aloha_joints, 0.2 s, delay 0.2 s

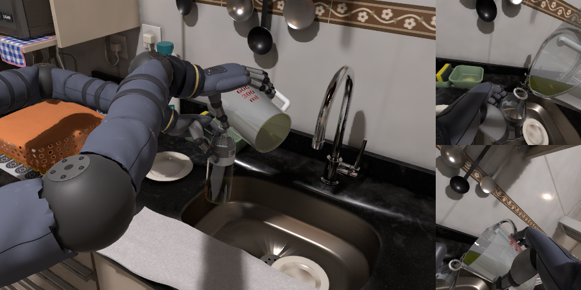R joints 103 -6 -90 72 -145 65 -103, 658 192 305, 54 15 -83, 79 23 56, 93, tips 15 -7 124, 21 103 125, 4 99 126, -12 96 122, -28 97 106. L joints 67 64 -70 113 31 -59 129, 633 273 152, 57 -51 -64, -64 -77 4, 56, tips 18 -8 124, 21 -79 125, 4 -78 126, -12 -74 121, -27 -73 109. Torso joints 716. Camera 445 -491 635, 20 84 -51, 98 -21 3
[1.166, 1.114, -1.224, 1.973, 0.542, -1.038, 2.254, 0.58, 0.018, -0.008, 0.124, 0.021, -0.079, 0.125, 0.004, -0.078, 0.126, -0.012, -0.074, 0.121, -0.027, -0.073, 0.109, 1.794, -0.097, -1.570, 1.259, -2.538, 1.134, -1.796, 0.97, 0.015, -0.007, 0.124, 0.021, 0.103, 0.125, 0.004, 0.099, 0.126, -0.012, 0.096, 0.122, -0.028, 0.097, 0.106, 0.716]

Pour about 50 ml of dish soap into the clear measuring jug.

[1.166, 1.114, -1.224, 1.975, 0.543, -1.040, 2.254, 0.43, 0.018, -0.039, 0.119, 0.021, -0.062, 0.122, 0.004, -0.068, 0.124, -0.012, -0.071, 0.120, -0.027, -0.073, 0.109, 1.798, -0.100, -1.571, 1.258, -2.539, 1.136, -1.798, 0.81, 0.014, 0.023, 0.126, 0.021, 0.093, 0.128, 0.003, 0.090, 0.126, -0.012, 0.092, 0.122, -0.028, 0.098, 0.106, 0.716]
